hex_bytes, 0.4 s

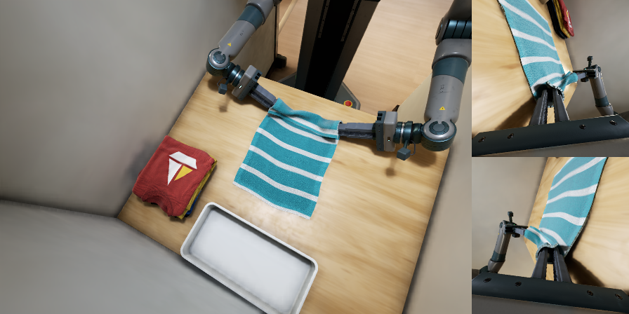R 54 776 442, 77 43 -48, -46 89 4, 13. L 234 775 350, -85 42 31, -32 -89 34, 13. Camera 812, -12 94 33, 99 12 0

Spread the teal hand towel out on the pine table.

8058187867B47E177BE5F8027E47848577FA894E5C
